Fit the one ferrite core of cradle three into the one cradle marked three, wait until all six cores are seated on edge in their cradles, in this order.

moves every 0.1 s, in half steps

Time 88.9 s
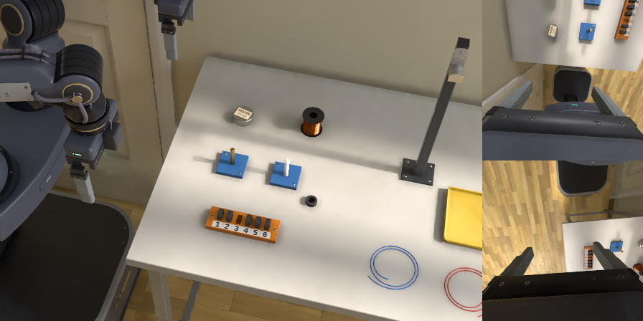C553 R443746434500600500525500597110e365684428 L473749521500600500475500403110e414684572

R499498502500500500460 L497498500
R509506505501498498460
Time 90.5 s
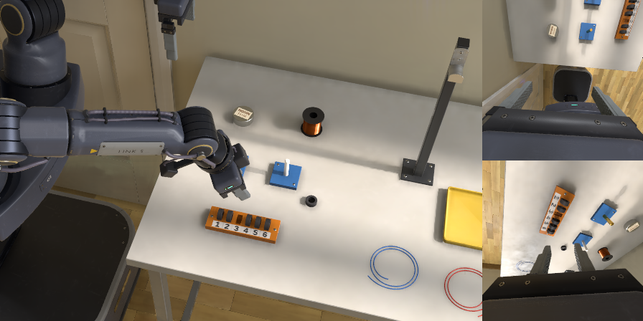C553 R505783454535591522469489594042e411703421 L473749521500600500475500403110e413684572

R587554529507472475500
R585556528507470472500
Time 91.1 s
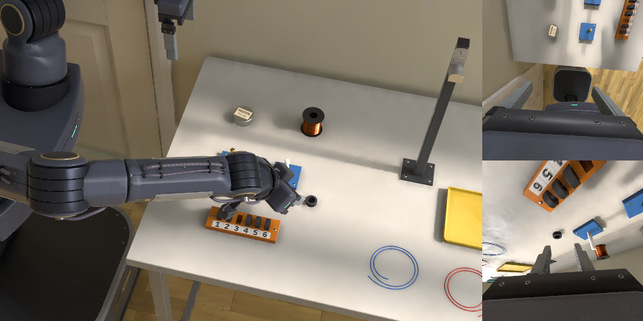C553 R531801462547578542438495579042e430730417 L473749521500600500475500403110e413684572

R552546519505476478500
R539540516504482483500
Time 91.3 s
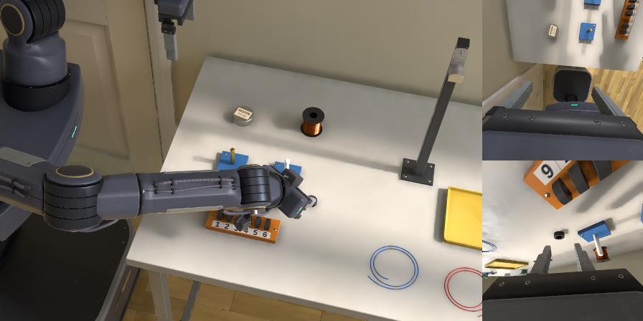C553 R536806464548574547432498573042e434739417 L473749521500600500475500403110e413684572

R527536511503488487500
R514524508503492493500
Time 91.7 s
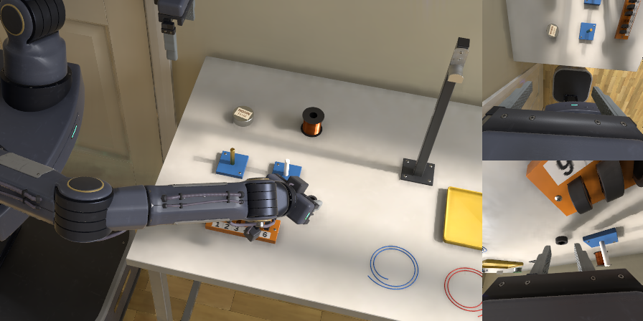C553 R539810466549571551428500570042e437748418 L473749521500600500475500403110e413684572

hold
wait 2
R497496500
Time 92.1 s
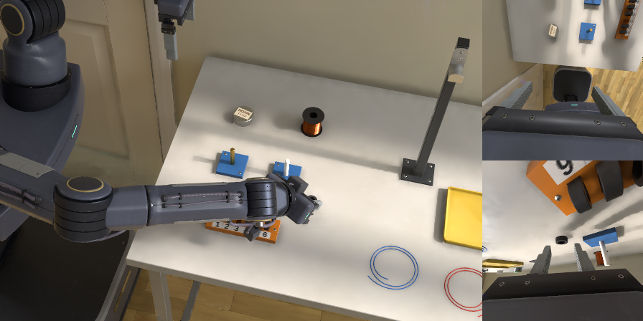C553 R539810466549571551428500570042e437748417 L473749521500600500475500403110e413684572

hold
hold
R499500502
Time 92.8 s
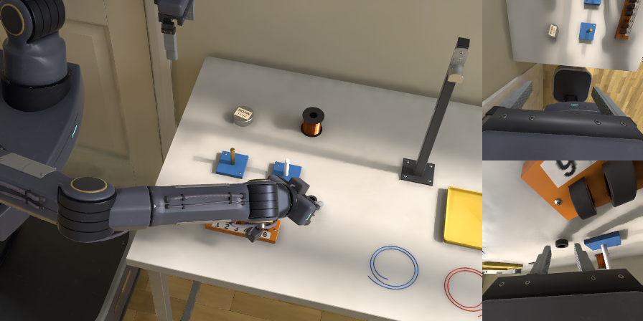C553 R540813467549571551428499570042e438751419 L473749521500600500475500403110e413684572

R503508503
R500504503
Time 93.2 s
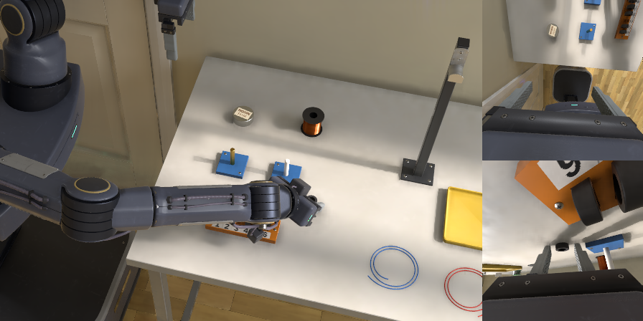C553 R541815467549571551428500570042e438752420 L473749521500600500475500403110e413684572

R497498500498500499460
R497498500498500499460
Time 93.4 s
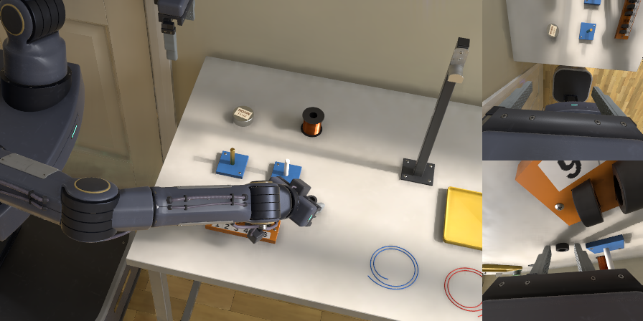C553 R541815467549571551428500570042e438752420 L473749521500600500475500403110e413684572

R497498500500500500460
R497498500500500500466
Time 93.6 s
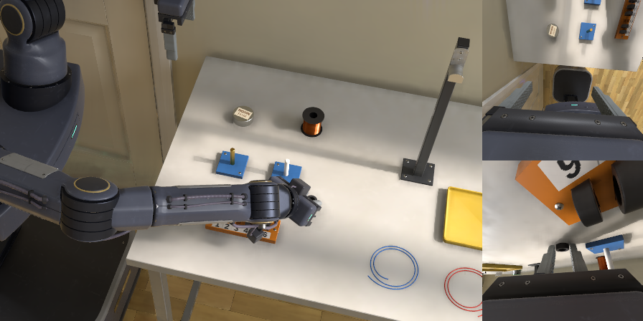C553 R541815467549571550428500570024e438752420 L473749521500600500475500403110e413684572

R499498502
hold
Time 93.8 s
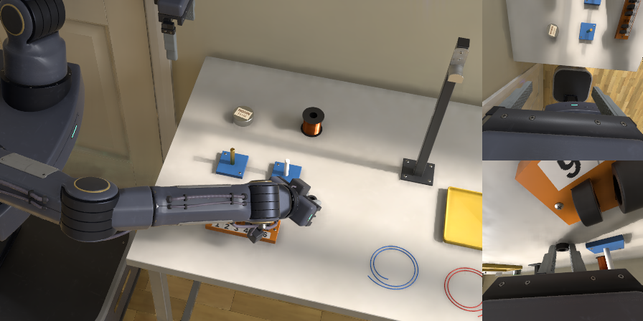C553 R541815467549571550428500570023e438752420 L473749521500600500475500403110e413684572

hold
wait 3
R496482499498498499500
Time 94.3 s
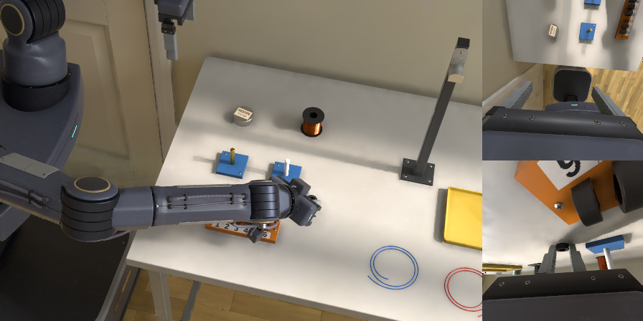C553 R541815467549571550428500570023e438752420 L473749521500600500475500403110e413684572

R491468498494494498500e495484496
R485462496485486496500e494476498
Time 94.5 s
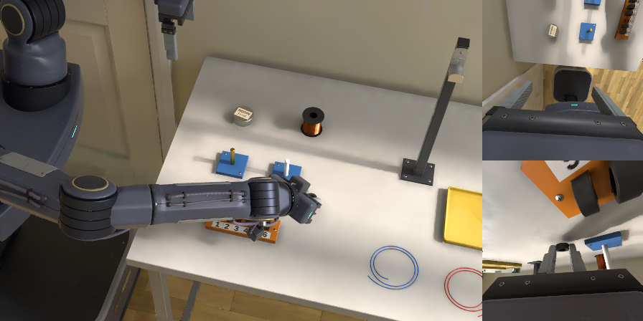C553 R540812467549571550427502568023e438750419 L473749521500600500475500403110e413684572

R484468495477480494500
R481474495472476493500
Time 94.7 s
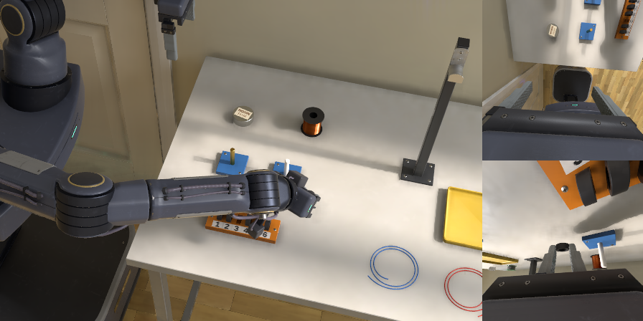C553 R539808466547574547422509563023e437746419 L473749521500600500475500403110e413684572

R478478495472474493500
R478480495473476491500
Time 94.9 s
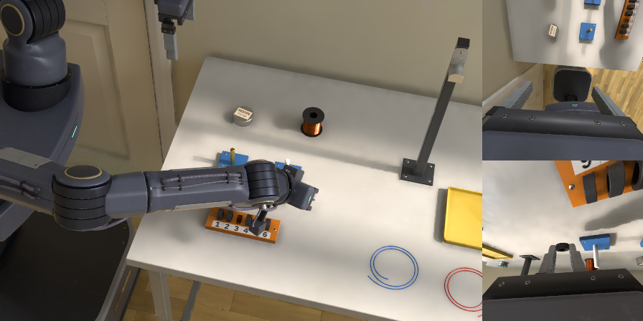C553 R537806466545578544417517553023e437743420 L473749521500600500475500403110e413684572

R478484495473476491500
R477486494473474491500
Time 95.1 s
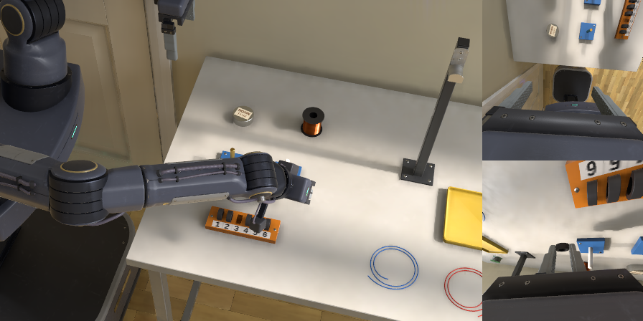C553 R535805465544581540414525544023e436739420 L473749521500600500475500403110e413684572

R477488494472476493500
R477488494472476493500
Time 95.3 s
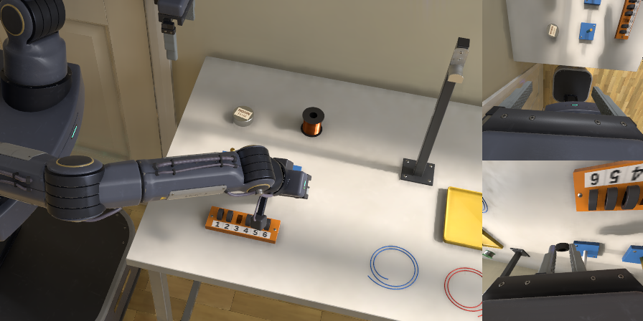C553 R532803465542583536411531533023e435736420 L473749521500600500475500403110e413684572

R477488494473476491500
R477490494473476491500
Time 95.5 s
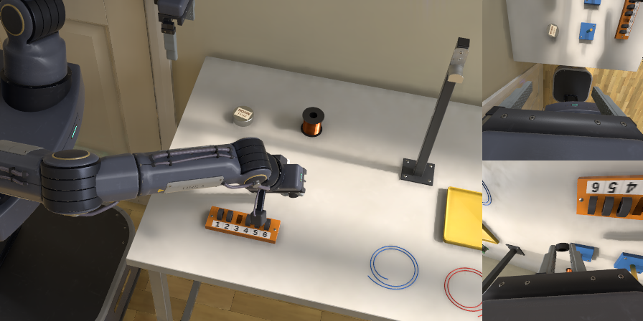C553 R530802464542585531409536521023e433733421 L473749521500600500475500403110e413684572

R477490494472474493500
R477492494472476493500
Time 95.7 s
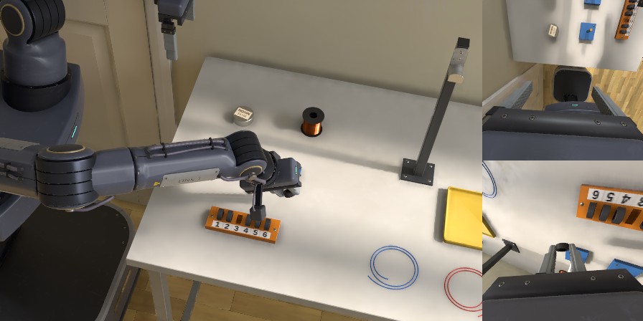C553 R528801463541587526409541509023e432730421 L473749521500600500475500403110e413684572

R477494494473476491500
R475494493473476491500
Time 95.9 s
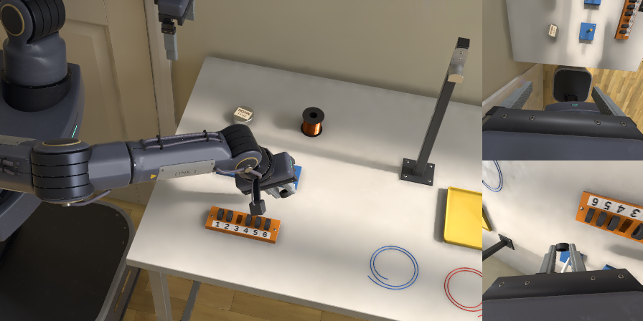C553 R525801463542588521410544496023e431727422 L473749521500600500475500403110e413684572

R475496493472476493500
R477496494472474493500
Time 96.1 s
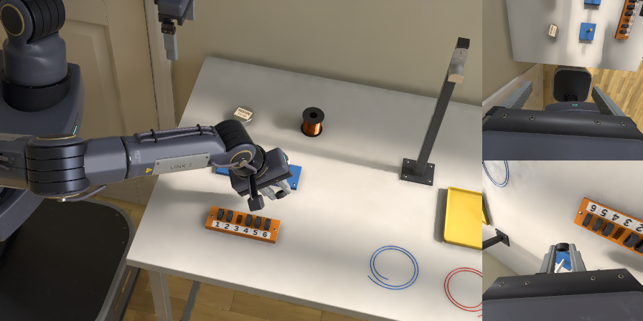C553 R523801462543589516412545484023e430724422 L473749521500600500475500403110e413684572

R475496493472474493500
R475496493473476491500
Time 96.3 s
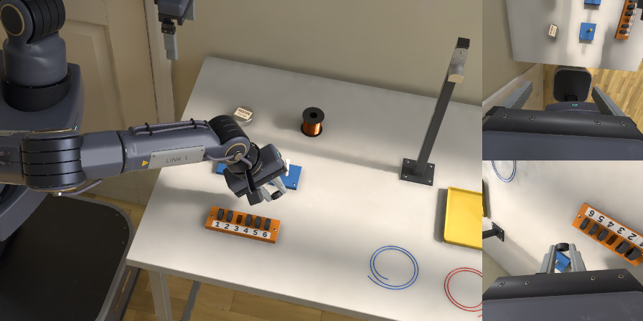C553 R520801461543589511415545471023e428721423 L473749521500600500475500403110e413684572

R475496493473476491500
R477498494473476491500
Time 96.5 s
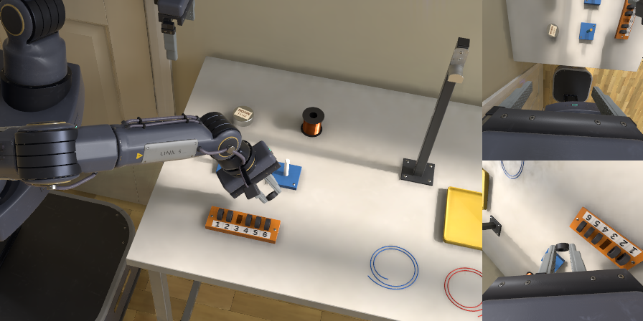C553 R518800460546589506420544459023e427718424 L473749521500600500475500403110e413684572

R478500492473476491500e489482504
R477500494472476493500
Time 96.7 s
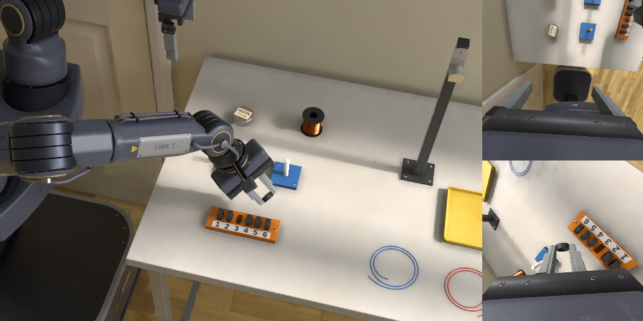C553 R516800460548588501426542447023e425715424 L473749521500600500475500403110e413684572

R475502493472476493500
R475502493473474491500
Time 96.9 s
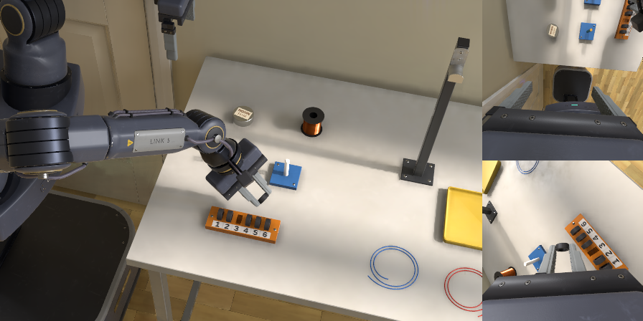C553 R513801459550586497432537437023e424713426 L473749521500600500475500403110e413684572

R476502491473476491500
R477502494473476491500
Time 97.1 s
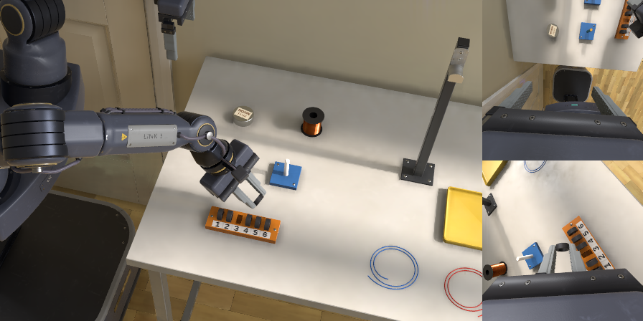C553 R511801458554584493439533427023e422711427 L473749521500600500475500403110e413684572

R477504494472476493500
R477506494472476493500
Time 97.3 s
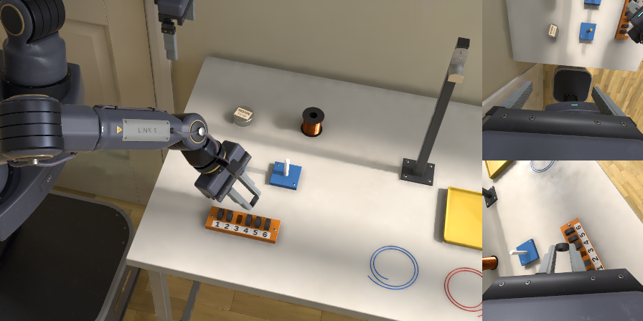C553 R509802457557582490447527419023e421708429 L473749521500600500475500403110e413684572

R478506492473476491500
R478508492473474491500
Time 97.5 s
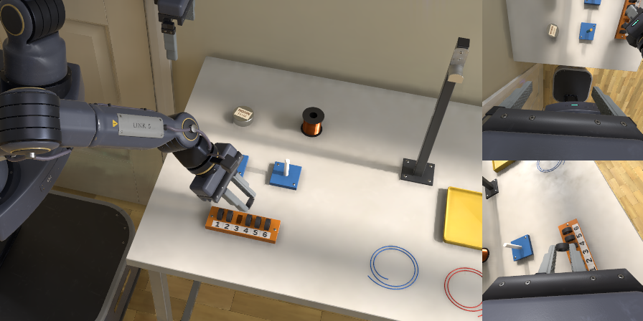C553 R506802457560579487456519413023e420707430 L473749521500600500475500403110e413684572

R478512492473476491500
R478514492473476491500
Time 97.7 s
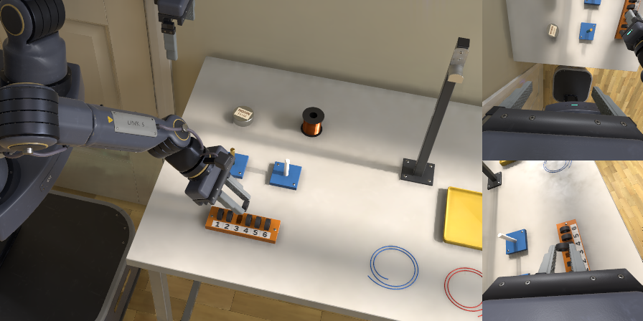C553 R504804456564576485464512407023e420706431 L473749521500600500475500403110e413684572

R481516492475478493500
R487520494481484495500
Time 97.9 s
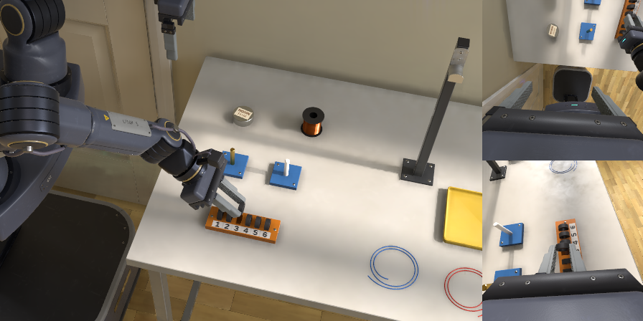C553 R502805455567573484473504404023e420706432 L473749521500600500475500403110e413684572

R490522497
R494514498498498499500
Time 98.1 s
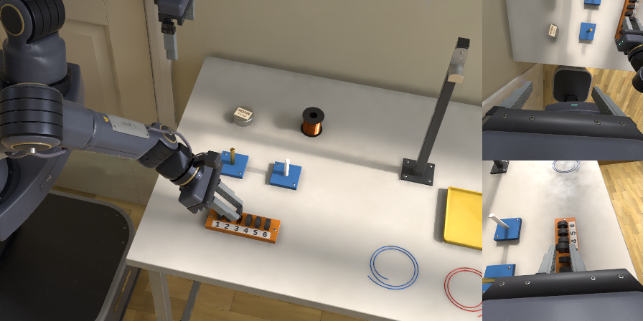C553 R502808455568571483476500403023e422707432 L473749521500600500475500403110e413684572

hold
hold
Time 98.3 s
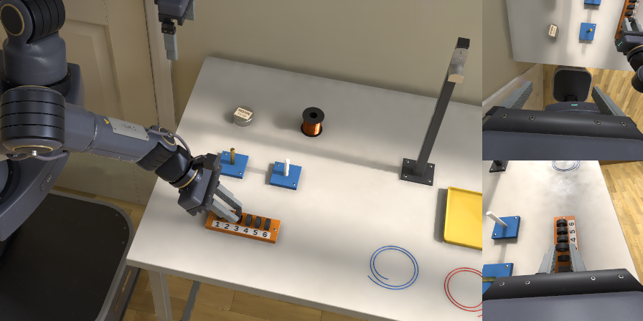C553 R501809455568571483476500403023e422708431 L473749521500600500475500403110e413684572

R499498502
hold
R500504500
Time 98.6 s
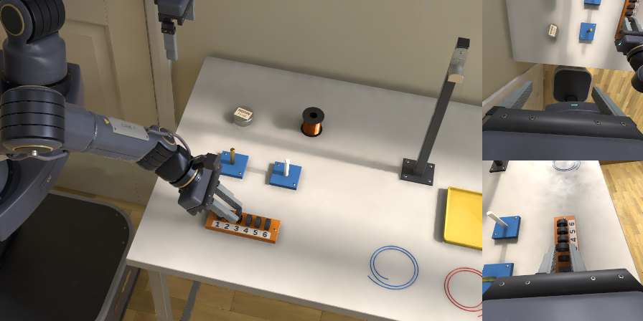C553 R501809455568571483476500403023e422708431 L473749521500600500475500403110e413684572

R501506498
R500506497
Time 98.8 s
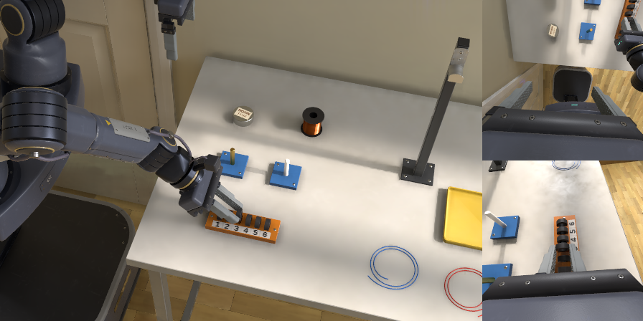C553 R502810454568571483476500403023e423708431 L473749521500600500475500403110e413684572

R498504499
R497504500
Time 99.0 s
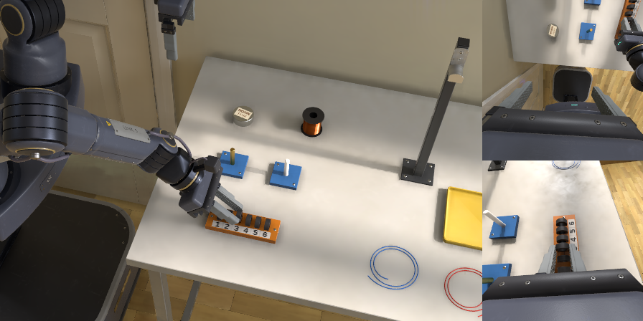C553 R502810454568571483476500403023e423709431 L473749521500600500475500403110e413684572

R497504500
hold
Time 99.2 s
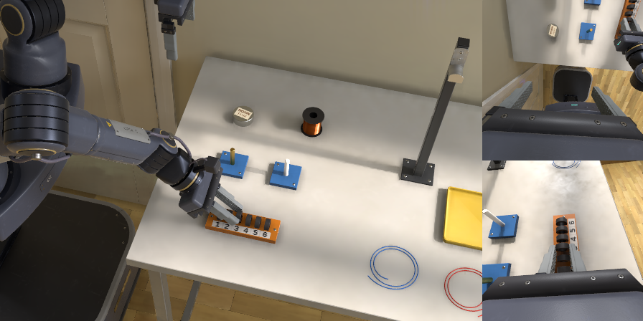C553 R502811454568571483476500403023e423709431 L473749521500600500475500403110e413684572

R497502500
R500504500
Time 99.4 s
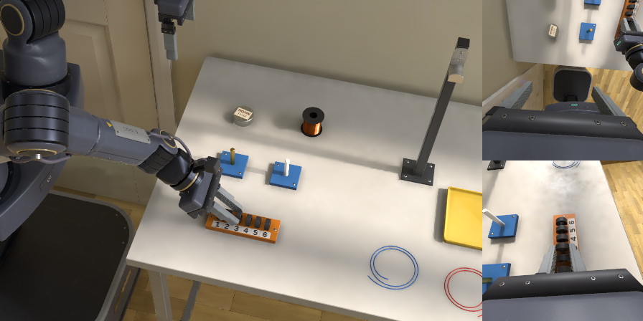C553 R502811454569571483476500403023e423709431 L473749521500600500475500403110e413684572

hold
R497502500
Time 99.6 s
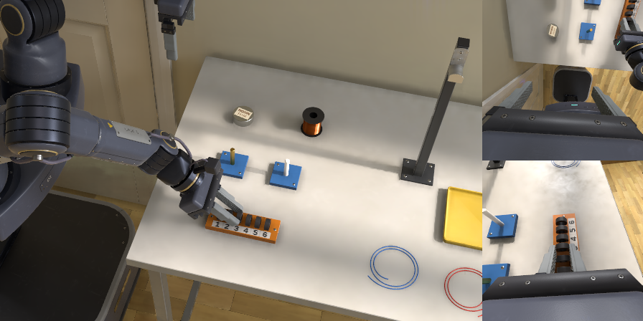C553 R502811454568571483476500403023e424710431 L473749521500600500475500403110e413684572

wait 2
R497500500500500500514
R497500500500500500507
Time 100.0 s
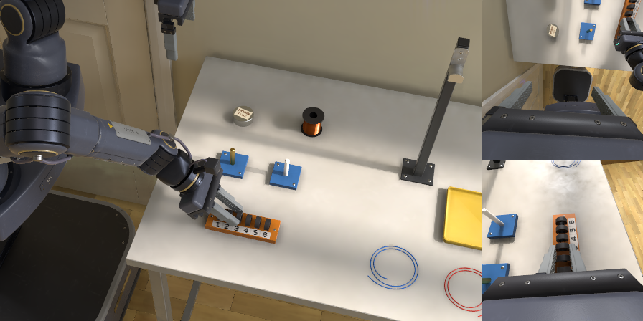C553 R502812454569571483476500403023e424710431 L473749521500600500475500403110e413684572

hold
hold
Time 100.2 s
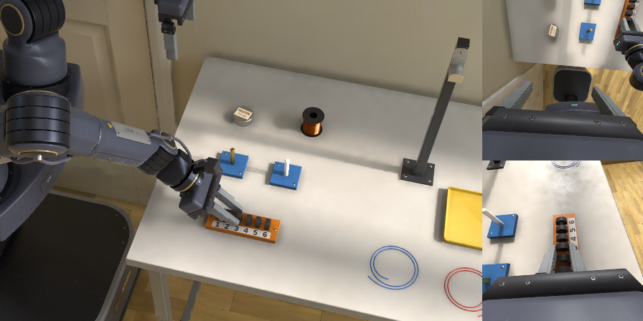C553 R502812454569571483476500403023e424710431 L473749521500600500475500403110e413684572

hold
hold
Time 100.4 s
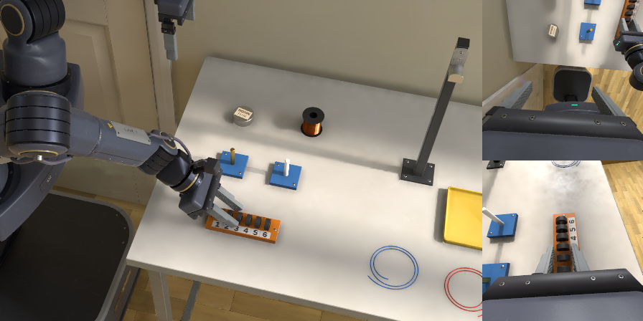C553 R502812454569571483476500403030e424710431 L473749521500600500475500403110e413684572

R497496500500500500540
R496484502500500500540
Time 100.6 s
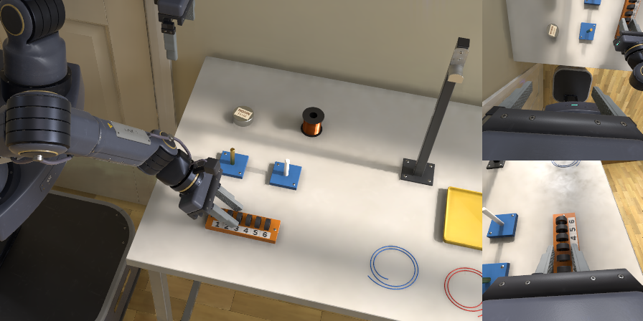C553 R502812454568571483476500403030e424710431 L473749521500600500475500403110e413684572

R493466502500500500540
R489448501500500500540
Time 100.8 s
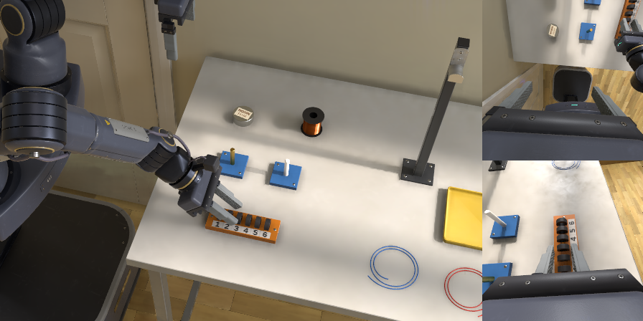C553 R501809455568571483476500403031e422708431 L473749521500600500475500403110e413684572

R485436503500500500540
R483430505500500500540e456460500
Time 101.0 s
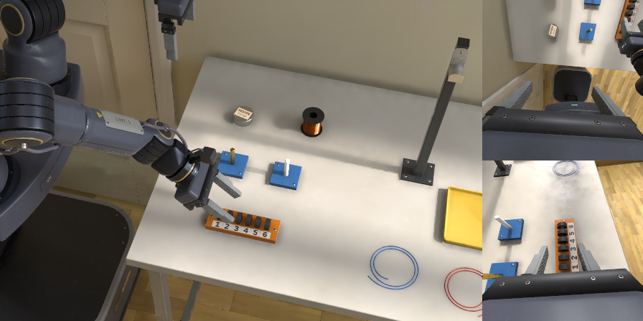C553 R500802455568571483476500403060e417703432 L473749521500600500475500403110e413684572

R483432505500500500540
R486442502500500500535
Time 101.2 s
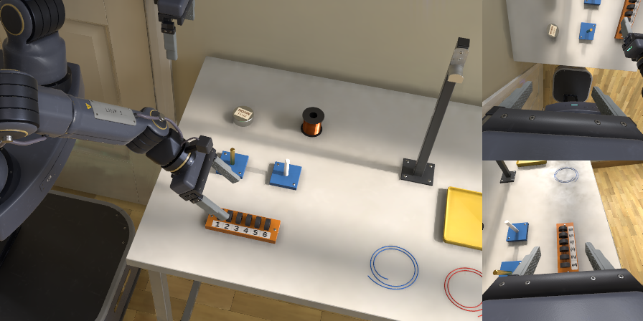C553 R498795455568571483476500403089e412699432 L473749521500600500475500403110e413684572

R487454503
R492474504
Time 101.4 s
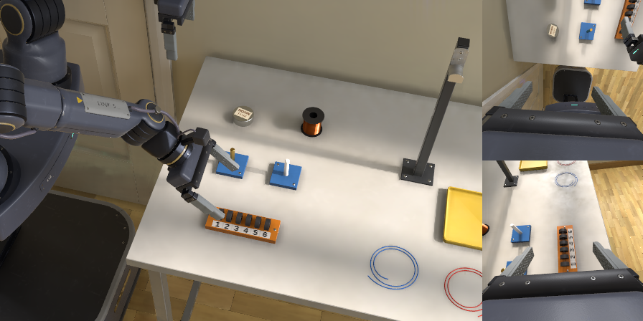C553 R497790455568571483476500403110e409696432 L473749521500600500475500403110e413684572

R496490502
hold
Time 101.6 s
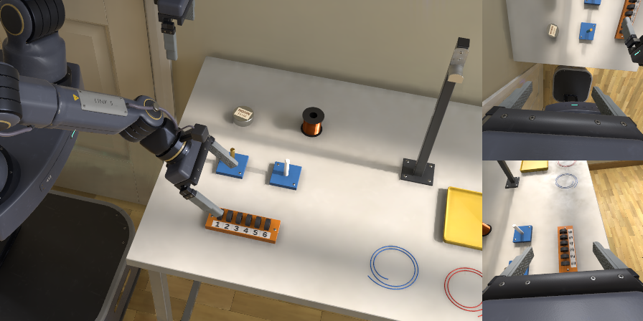C553 R496789456568571483476500403110e408696432 L473749521500600500475500403110e413684572

hold
hold
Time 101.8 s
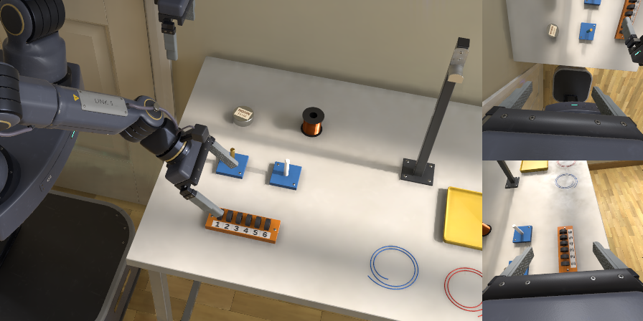C553 R497789456568571483476500403110e408696432 L473749521500600500475500403110e413684572

hold
hold
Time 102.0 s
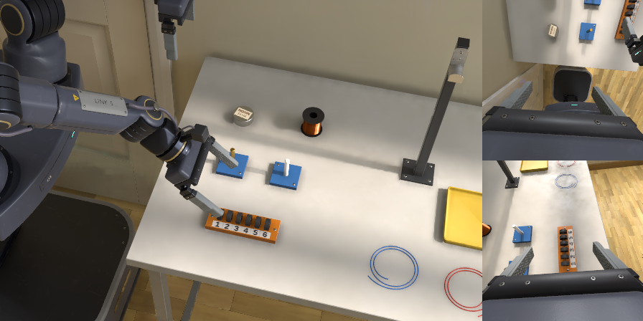C553 R496789456568571483476500403110e408696432 L473749521500600500475500403110e413684572

hold
hold
